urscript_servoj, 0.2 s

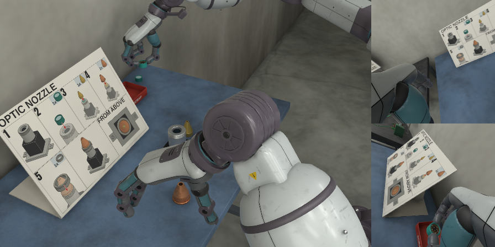R joints 138 44 -96 80 100 -55 -3, 923 -196 959, 1 3 -100, 79 62 2, 11, tips 24 36 133, 26 79 135, 9 56 79. L joints 85 73 -6 114 76 -102 25, 626 497 1097, 0 0 -100, -100 0 0, 119, tips 21 14 152, 30 -130 154, 6 -130 154. Torso joints 271. Base. Camera 465 975 1674, 21 -76 -61, -97 -24 -3
servoj([2.4017, 0.7661, -1.6674, 1.3902, 1.7481, -0.9646, -0.0532]) # right
rq_move(231) # right
set_thumb([0.024, 0.036, 0.133]) # right
set_index([0.026, 0.079, 0.135]) # right
set_middle([0.009, 0.056, 0.079]) # right
servoj([1.4789, 1.2715, -0.1056, 1.9816, 1.3346, -1.7741, 0.4313]) # left
rq_move(0) # left
set_thumb([0.021, 0.014, 0.152]) # left
set_index([0.030, -0.130, 0.154]) # left
set_middle([0.006, -0.130, 0.154]) # left
set_torso([0.271])
set_base([0.000, 0.000, 0.0000])

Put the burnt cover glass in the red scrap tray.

servoj([2.3450, 0.6786, -1.6378, 1.1937, 1.7961, -0.9639, -0.2061]) # right
rq_move(255) # right
set_thumb([0.025, 0.041, 0.131]) # right
set_index([0.027, 0.072, 0.132]) # right
servoj([1.4663, 1.2735, -0.1004, 1.9834, 1.3356, -1.7682, 0.4320]) # left
set_torso([0.274])
set_base([0.000, 0.000, -0.0003])
